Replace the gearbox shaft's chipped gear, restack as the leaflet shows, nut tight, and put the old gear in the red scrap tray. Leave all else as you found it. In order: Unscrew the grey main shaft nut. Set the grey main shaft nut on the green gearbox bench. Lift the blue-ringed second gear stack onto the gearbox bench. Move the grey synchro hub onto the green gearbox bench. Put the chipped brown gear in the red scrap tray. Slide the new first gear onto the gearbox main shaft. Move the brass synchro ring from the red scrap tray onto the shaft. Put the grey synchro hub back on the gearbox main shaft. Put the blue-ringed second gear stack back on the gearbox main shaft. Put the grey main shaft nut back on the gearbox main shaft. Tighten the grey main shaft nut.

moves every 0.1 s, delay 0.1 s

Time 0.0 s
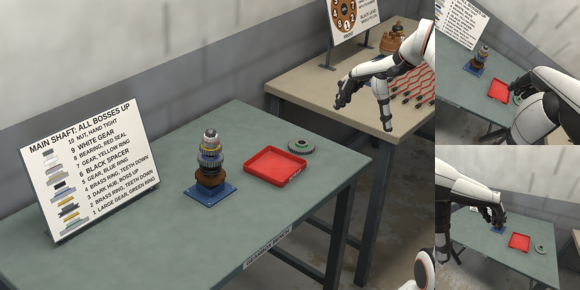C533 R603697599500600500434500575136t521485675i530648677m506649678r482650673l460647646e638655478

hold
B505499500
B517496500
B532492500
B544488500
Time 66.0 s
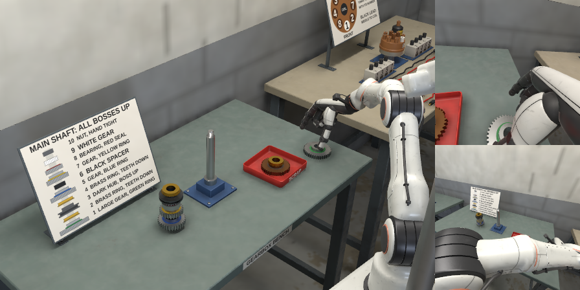C533 R594782710459591488467498595084t522495677i521638678m509562605r486557593l470555584e629689592

R510505495500501500500
R506508496
hold
R500501499
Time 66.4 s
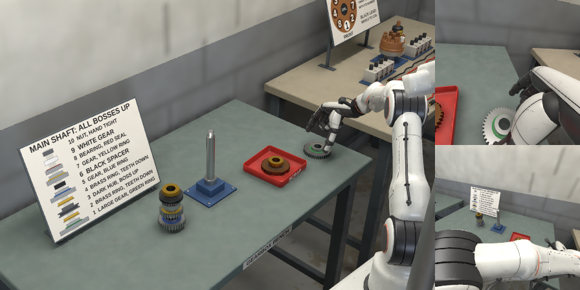C533 R597785709459591488468498595084t522495677i521638678m509562605r486557593l470555584e630689592

hold
hold
R503505496
R505512494
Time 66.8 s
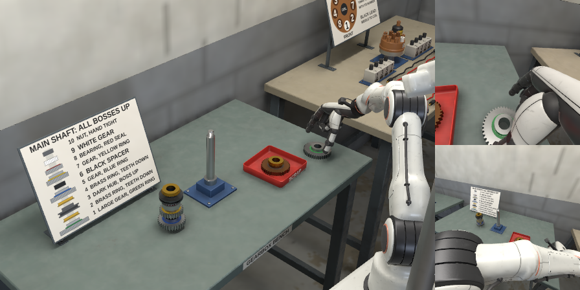C533 R597786709459591488468498595084t522495677i521639678m509562605r486557593l470555584e630689592

R504517495
R502517498
R500515499
R500512498
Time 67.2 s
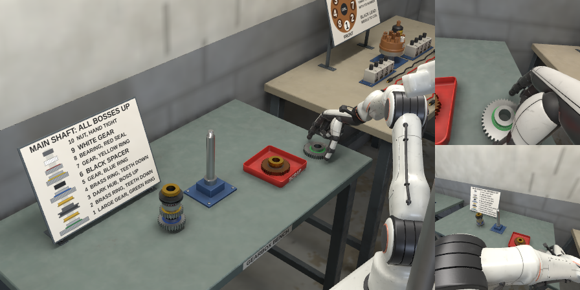C533 R598793708459591488468498595084t522495677i521639678m509562605r486557593l470555584e631692594

R500505498500501500500
R500503498t499500500
hold
hold
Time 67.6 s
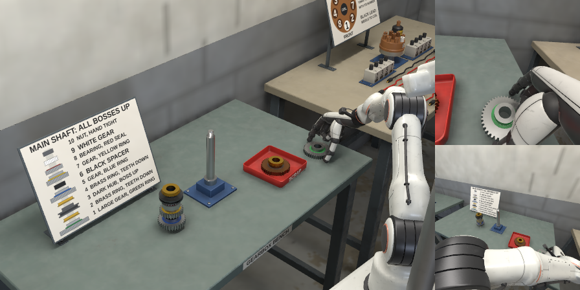C533 R599794708459590487469499595084t522495677i521639678m509562605r486557593l470555584e631692595

Rt499506500i501494500
Rt499511500i501489500
Rt499512500i500488500
Rt499514500i500488500
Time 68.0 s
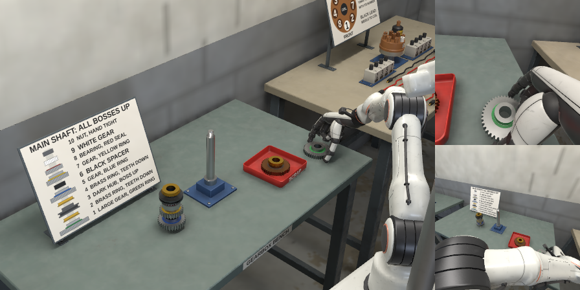C533 R599794708459590487469500595074t523500676i522629678m509562605r486557593l470555584e631692595

Rt498514500i500496500
Rt498514500i500501500
Rt497507500i500501500
Rt498511501i501487501m500500498r500500499l500500499
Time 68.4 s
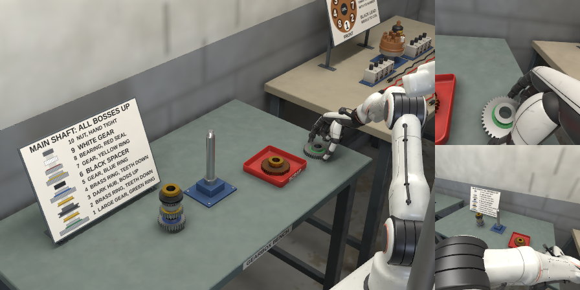C533 R599794708459590487469500595066t524507676i522629678m509562605r486557593l470555584e631692595

Rt498522500i501473500m500499495r500500496l500500496
Rt499532498i502465498l501500496
Rt499533497m500500495r500500496l501501496
Rm500500495r499500496l501501496
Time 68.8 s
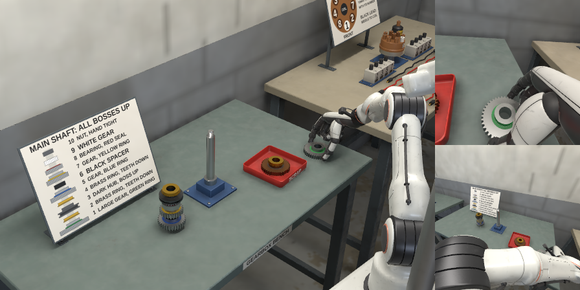C533 R598794708459590487469499595064t524508677i522624678m509561600r486557589l470556580e631692595

Rr499500496
Rm500500496r500501496l500501497
R500501499t499532498m500500496r500501496l500501497
R500499499
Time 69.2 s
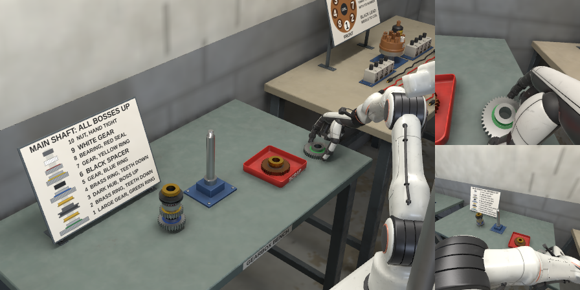C533 R598794708459590487469499595064t524508677i522624678m509562595r486558584l470557576e631692595

R500495499m500500496r500501496l500501497
R500489499
R500487499m500501497r500501497l500501498
Rm500502498r499502498l500501499
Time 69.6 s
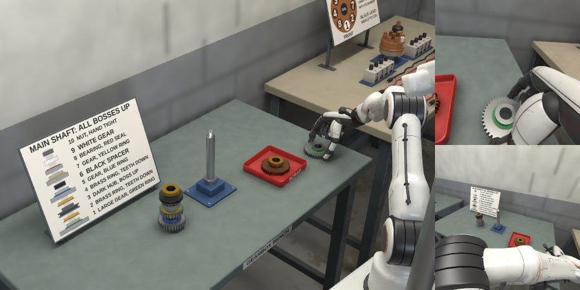C533 R598793708459591488469499595064t521508677i521624678m509562591r486559581l469558573e631691594

Rt503532497
R501493499
Rt504532498r500501499
hold
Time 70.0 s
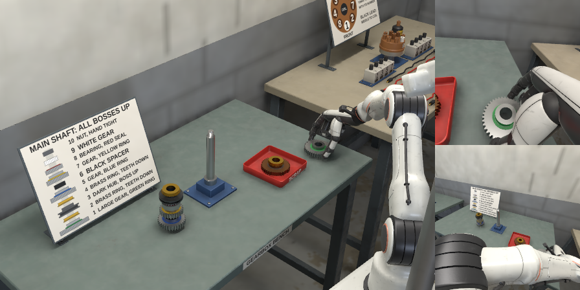C533 R599791708459591488469498595064t521508677i521624678m509563589r486560579l469559572e631690593

hold
R498491498500499500500
R495484496
R490478493501498500500
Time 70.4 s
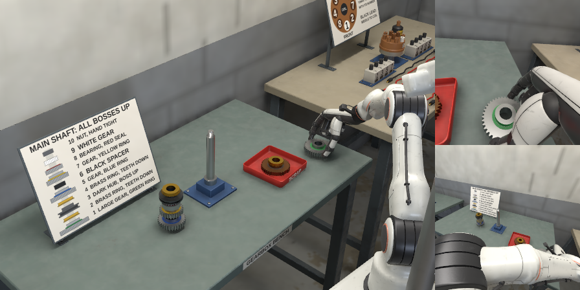C533 R598789708459591488468498595065t522508677i521624678m509563589r486561579l469559572e630689592

R484476488500496500500
R476472484500494500500t505533497i502469497
R471469481500494500500
R466467478500493500500
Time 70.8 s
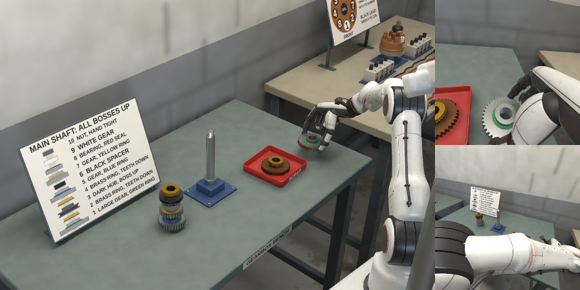C533 R588779702460591486462498592065t523508677i521624678m509563589r486561579l469559572e626683587

R463465477499491500500
R463465477499491500500
R463466476500491500500
R461466475500491501500t502533498
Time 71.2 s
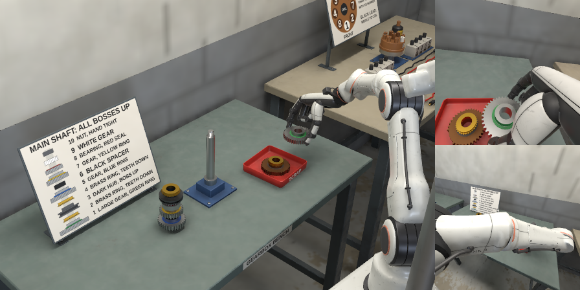C533 R572766691463591481450498587064t524508677i520624678m509563589r486561579l469559572e621675580

R461467475499491501500
R461468475499491501500
R461469475500491500500
R461469475500491500500
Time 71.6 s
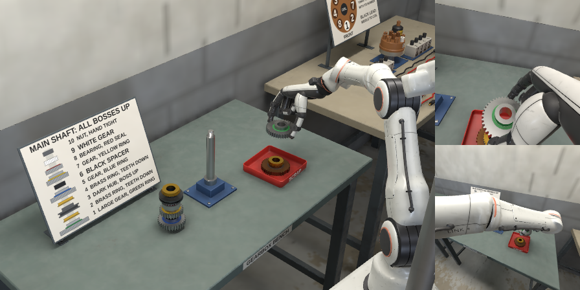C533 R555753681466591476440498580065t524508677i520624678m509563589r486561579l469559572e616671574

R460469475499491501500
R461470475499491501500
R460470475500491500500
R459471474500491501500
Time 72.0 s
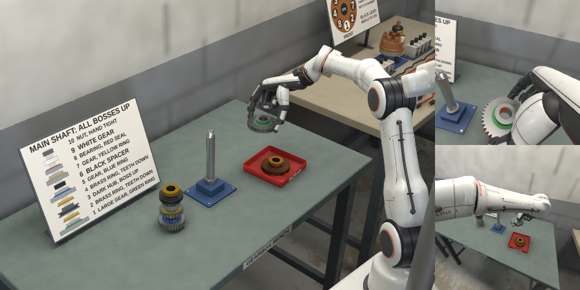C533 R538742669470591472429498571065t524508677i520624678m509563589r486561579l469559572e610669569

R459472474499491501500
R459474474499491501500t501533497
R458475474500491501500
R458477473500491501500
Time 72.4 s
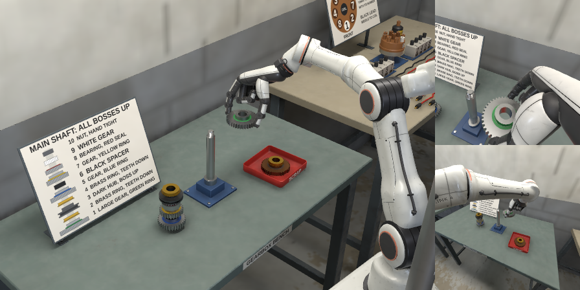C533 R519732658473591468421498561065t523508677i520624678m509563589r486561579l469559572e605669567

R460480474500491501500
R464486477500492501500
R470492480499493501500
R478499485499495501500
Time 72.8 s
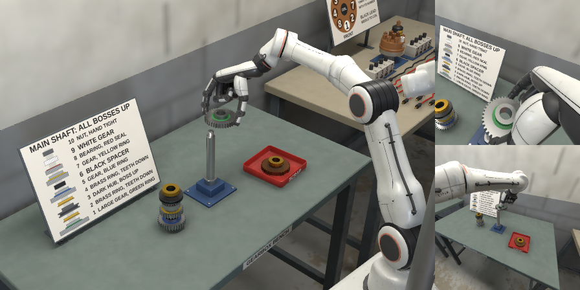C533 R503727648478591464414499550065t523508677i520624678m509563589r486561579l469559572e598671567

R485504490500497501500
R491508494500498501500
R496508496
R500504498
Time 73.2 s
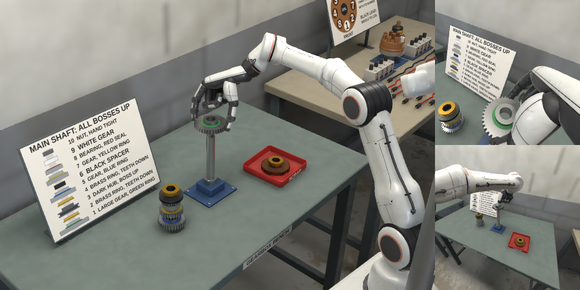C533 R498731645479591464412498547064t523508677i520624678m509563589r486561579l469559572e596672568

hold
R502496500500500500500
hold
hold
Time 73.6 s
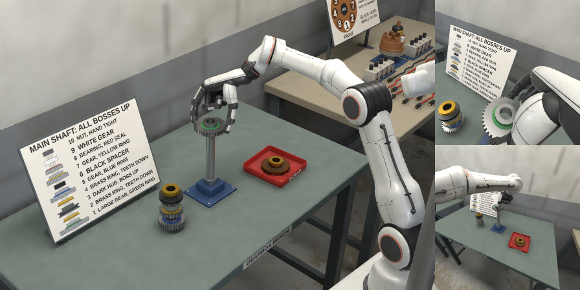C533 R498732645479591463412499547065t522508677i520624678m509563589r486561579l469559572e596672568

hold
hold
hold
R502496500
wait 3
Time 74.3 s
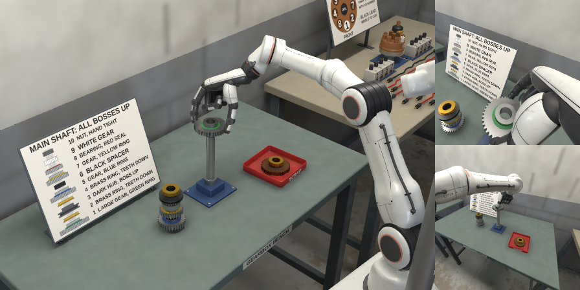C533 R498732645479591463412499547065t522508677i520624678m509563589r486561579l469559572e596672568

R501502499
R502508499
R502512500
R502512500
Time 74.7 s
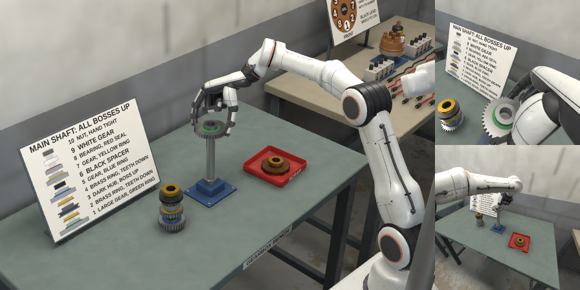C533 R499736645479591463412499547064t522508677i520624678m509563589r486561579l469559572e596672568

R501513500
R501514499
R501521499
R501527500
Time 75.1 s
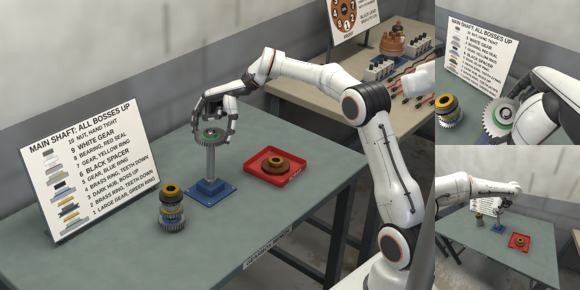C533 R498744645479591463412498547065t523508677i520624678m509563589r486561579l469559572e596673569

R502533500
R501533499
R501534499t504533498
R502535499
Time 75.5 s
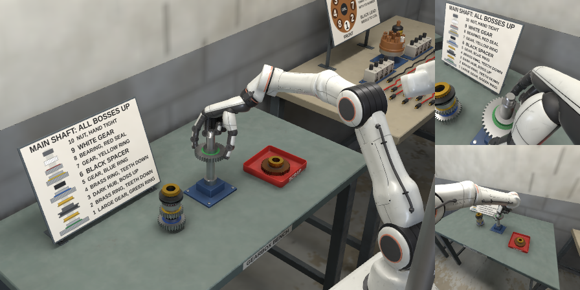C533 R498760645479590463412499547065t522508677i520624678m509563589r486561579l469559572e594675572

R502535499
R501531499
R501525499
R501518499
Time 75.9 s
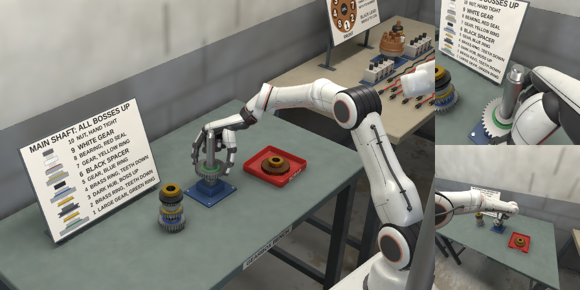C533 R499775645479590463412499547064t523508677i520624678m509563589r486561579l469559572e592679575

R501510499
R501505499t502532497
R501501499
hold
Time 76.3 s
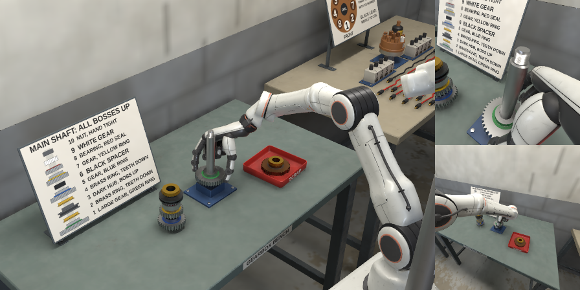C533 R499779645479590463412498547064t523508677i520624678m509563589r486561579l469559572e591680576

hold
R501500499t501516500i501484500
Rt500499500i500499500
Ri500501500
Rt500498500i500501500
Rt500498500i500501500
R501498500t500498500i500502500
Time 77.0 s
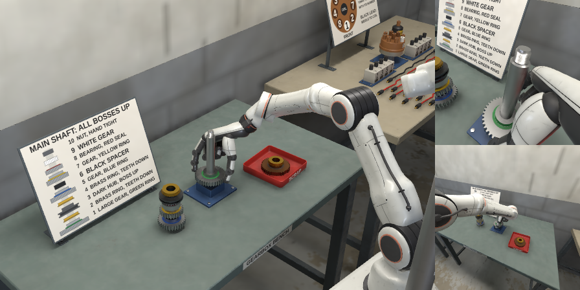C533 R499779645479591463412498547069t524505677i520627678m509563589r486561579l469559572e591680576

R501493500t499493500i501508500m500499506r500500504l501498503
R501487499t498492500i501510500m500498510r500498505l501496505
R501479499i501507500m500499512r500497510l501497508
R501472499i501502500m500500509l500499504
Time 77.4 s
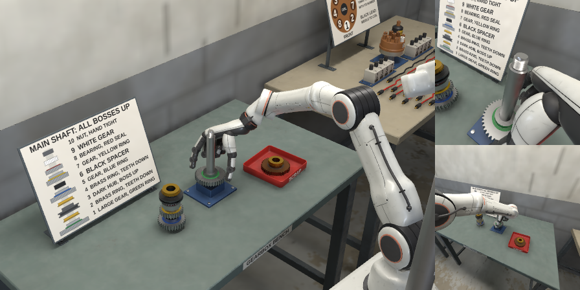C533 R499774645479591463412498547081t522497677i521637678m509561599r486558585l469556577e592679575

R501462500m500500506r500500505l501500503
R501455499r500500503l501500502
R500451500m500500502r500500503
R500451500r500500503l500500503
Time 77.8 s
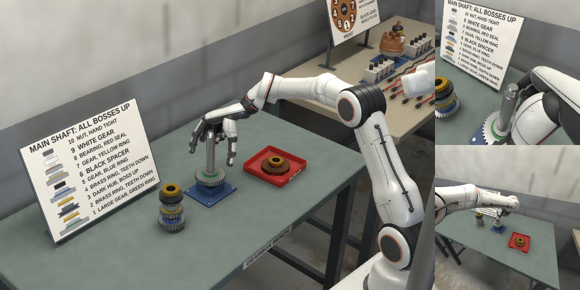C533 R499756645478591464412498547081t522497677i522636678m509562605r486558591l470556581e595674571

R500457500r500500502
R501466499r500499502l500500503
R504479501500501500500
R509490504500502500500
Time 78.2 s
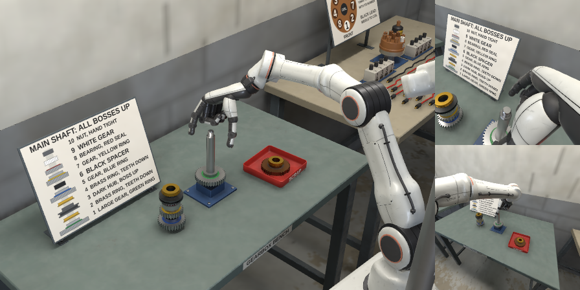C533 R499742645479591464412498548081t522497677i522636678m509562605r486557594l469555585e596672568

R517501509499504500500
R525509513499507500500
R534516517500510500500
R539520520500512500500
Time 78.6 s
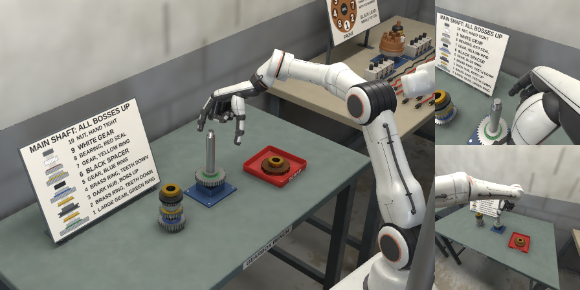C533 R509745651475591466417499556081t522497677i522636678m509562605r486557594l469556585e600670567

R543523523500513500500
R543525523500513499500
R543526523500513499500
R543526523500513499500
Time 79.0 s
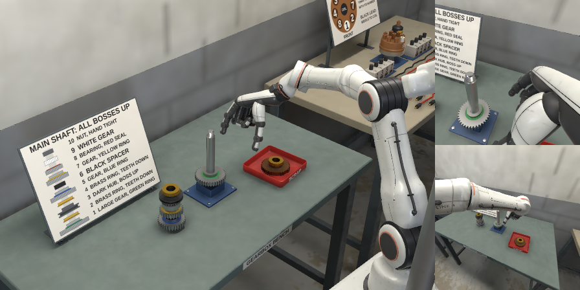C533 R527756661469590470430499572081t522497677i522636678m509562605r486557594l469555585e607668568

R542527522501513499500
R542528522501513499500
R541528521500512499500
R539528520500512499500
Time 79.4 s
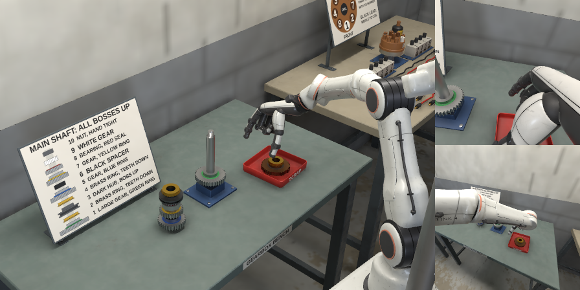C533 R544768672464590477445500584081t521497677i522636678m509562605r486557594l469556585e612669571

R533527516500510499500
R527524513501508499500
R518519509501506499500
R509514505
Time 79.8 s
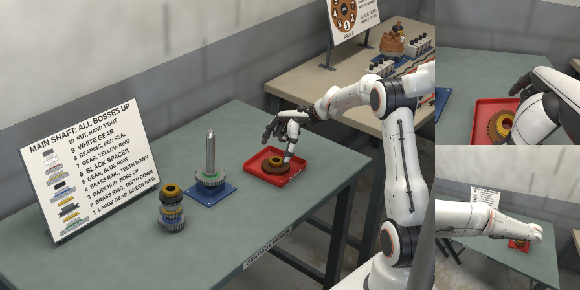C533 R556779678461590481456500590081t521497677i522636678m509562605r486557594l469556585e615672575

R504506501501501499500
R501502499
hold
hold
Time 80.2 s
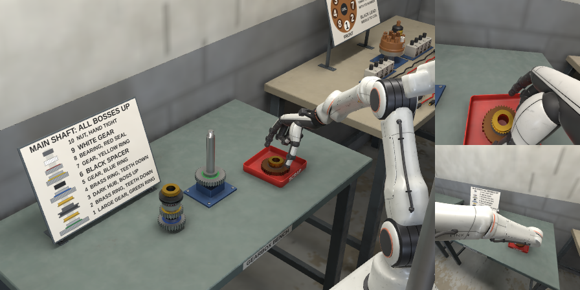C533 R557781679462591482457500590081t521497677i522636678m509562605r486557594l469556585e615672576

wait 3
R499499499
hold
R500499499
hold
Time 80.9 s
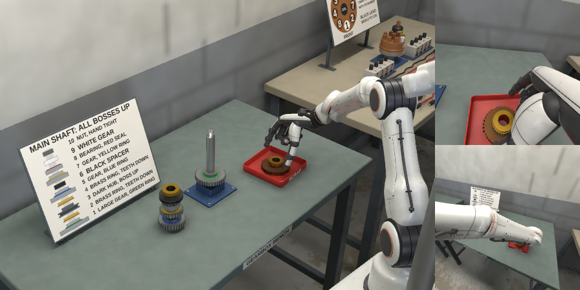C533 R557781679462591482457500590081t521497677i522636678m509562605r486557594l469556585e614672576

hold
R501504500t500504500i500494500
R502509500t500510500i500488500
R501512500t500511500i500487500
R501511499t500510500i500488500
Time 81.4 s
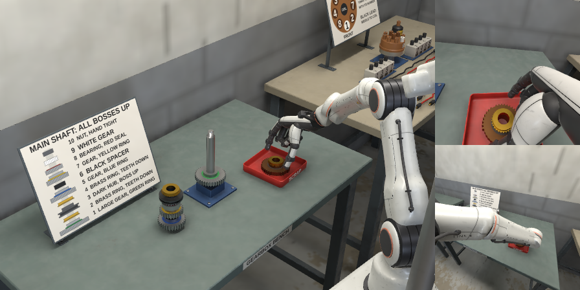C533 R557785679462591482457500590067t522505677i522625678m509562605r486557594l469556585e614674577

R500509499t500510500i500494500
R501507499t500510500i500495500
R500504499t499500500i500497500
Rt500508500i500486500m500500498r500501497l501500498
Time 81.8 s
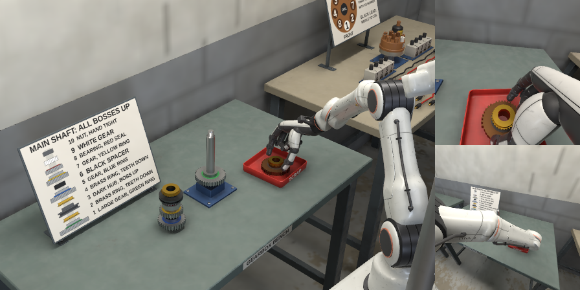C533 R557788680462591482457500590053t522515677i522618678m509562605r486557594l469556585e614675579

Rt500502500i500497500m500500501r500501500l501500500
Rt500509499i500493499m500500499r500500499l501500499
Rt500500499i500498500m500500501r500500501l500500501
Rt500504500i500491500
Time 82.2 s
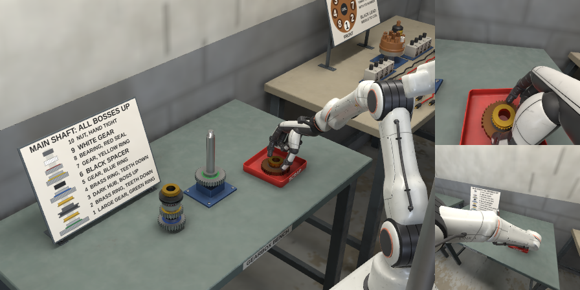C533 R557788679462591482457500590043t521521676i522609677m509562605r486557593l470556584e614675579

Rt500508500i500489500
Rt500512500i500489500
Rt500512500i500494500
Rt500501500i500501500
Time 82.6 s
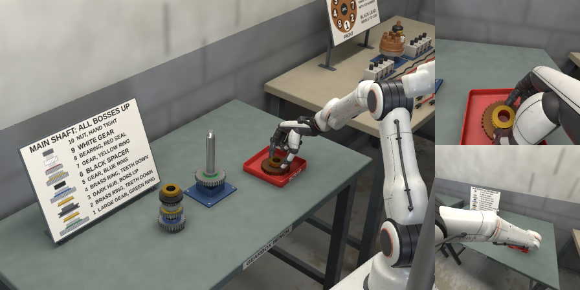C533 R557788679462591482457500590031t521528677i522600678m509562605r486557593l470556585e614675579

Rt500505499i500494499m500500499r500500499l500500499
Rt501511498i502486497m500500495r500500496l501500496
Rt501517497i502481496
Rt501517497m500500495r500500496l501501496
Rt501518497i502482496m500500496r500500496l501501496
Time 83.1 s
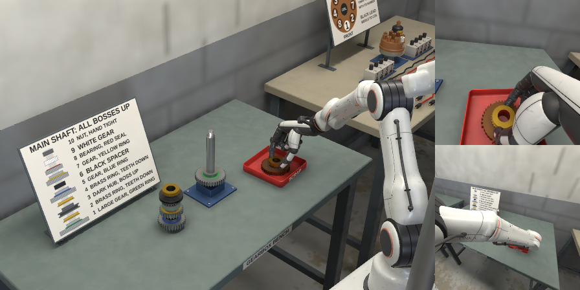C533 R557788680462591482457500590028t522530676i522597678m509562600r486557590l470556581e614675579

R500499498t501518496m500500496r499500496
R501497498t501519496m500500496r499501496l500501497
R500493498m500500496r500501496l500501497
R500490499m500500496r500501496l500501497
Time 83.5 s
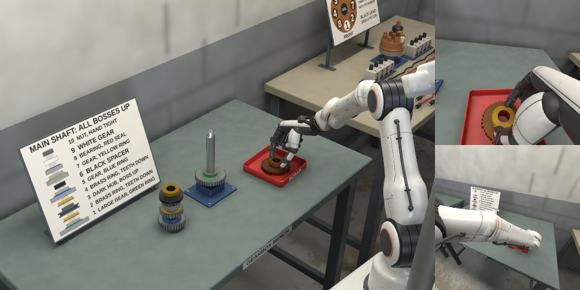C533 R557788679462591482457500590027t521531676i522597678m509562595r486557585l470557577e614675578

R500491499i501482496m500500496r500501496l500501497
hold
Rt502517497m500501497r499502498l500501498
hold
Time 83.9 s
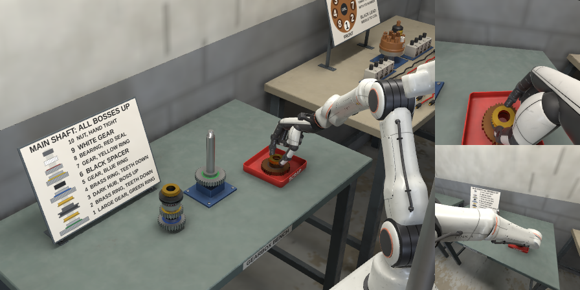C533 R557785679462591482457500590027t521531676i521597678m509562591r486558581l469559574e614674577

R500497499
R498492498t501518496m500501499r500502499
R495486497500499500500
R490480493500497500500
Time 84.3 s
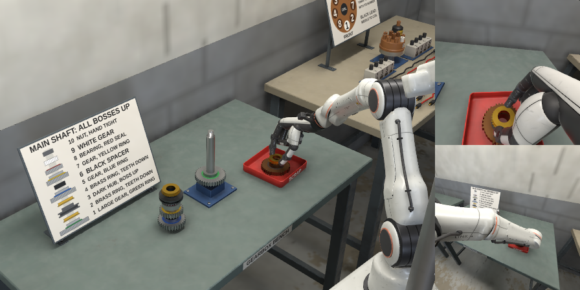C533 R556783679462591482457500590028t522531676i521597678m509563589r486560580l469559573e614673576

R484475490500495500500
R477468487500492500500
R472463484500491500500
R469460482500490500500
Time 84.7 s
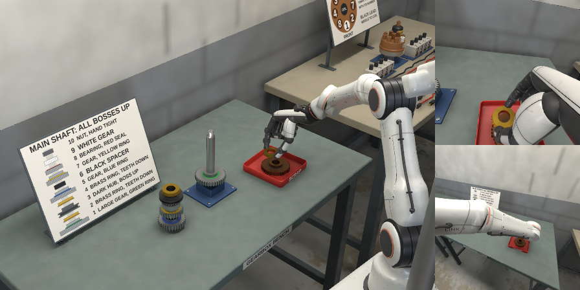C533 R548772675464591479449500586028t521531676i521597678m509564589r486561580l469559572e612670571

R466458481500489500500
R465458481499489500500
R465459480499489501500
R464460480499489501500
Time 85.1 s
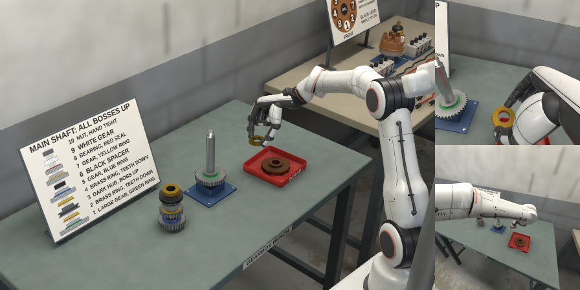C533 R534755666468591473436500577028t521531676i521597678m509564589r486561580l469559572e609667567

R463460479500488501500
R463462479500488501500
R462463479499488501500
R462467479499488500500
